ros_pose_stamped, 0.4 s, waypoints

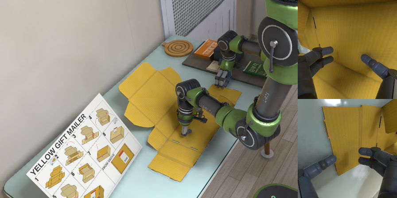R 485 -262 17, 0 55 -83, 0 83 55, 44, tips 0 -31 128, 12 31 131, -12 30 131. L 486 13 30, 6 -48 -87, 5 88 -48, 59, tips 0 39 137, 12 -38 138, -12 -38 138. Base. Camera -86 919 1114, 50 -57 -65, -82 -56 -14
right_pose: {position: {x: 0.4851, y: -0.2621, z: 0.0169}, orientation: {x: -0.001, y: 0.958, z: 0.288, w: 0.002}}
right_gripper: {position: 0.0443}
right_thumb: {thumb_x: 0.0000, thumb_y: -0.0310, thumb_z: 0.1284}
right_index: {index_x: 0.0115, index_y: 0.0306, index_z: 0.1309}
right_middle: {middle_x: -0.0115, middle_y: 0.0301, middle_z: 0.1308}
left_pose: {position: {x: 0.4859, y: 0.0134, z: 0.0299}, orientation: {x: 0.016, y: 0.968, z: -0.249, w: 0.036}}
left_gripper: {position: 0.0593}
left_thumb: {thumb_x: 0.0000, thumb_y: 0.0386, thumb_z: 0.1369}
left_index: {index_x: 0.0115, index_y: -0.0378, index_z: 0.1384}
left_middle: {middle_x: -0.0115, middle_y: -0.0378, middle_z: 0.1384}
base: {forward: 0.0000, left: 0.0000, turn_left: 0.000}

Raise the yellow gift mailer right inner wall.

right_pose: {position: {x: 0.4845, y: -0.2604, z: 0.0229}, orientation: {x: -0.003, y: 0.922, z: 0.386, w: -0.001}}
right_gripper: {position: 0.0457}
right_thumb: {thumb_x: 0.0000, thumb_y: -0.0327, thumb_z: 0.1310}
right_index: {index_x: 0.0115, index_y: 0.0307, index_z: 0.1309}
right_middle: {middle_x: -0.0115, middle_y: 0.0297, middle_z: 0.1305}
left_pose: {position: {x: 0.4818, y: 0.0148, z: 0.0170}, orientation: {x: 0.013, y: 0.965, z: -0.258, w: 0.033}}
left_gripper: {position: 0.0819}
left_thumb: {thumb_x: 0.0000, thumb_y: 0.0624, thumb_z: 0.1385}
left_index: {index_x: 0.0115, index_y: -0.0379, index_z: 0.1388}
left_middle: {middle_x: -0.0115, middle_y: -0.0379, middle_z: 0.1388}
base: {forward: 0.0000, left: 0.0002, turn_left: 0.000}
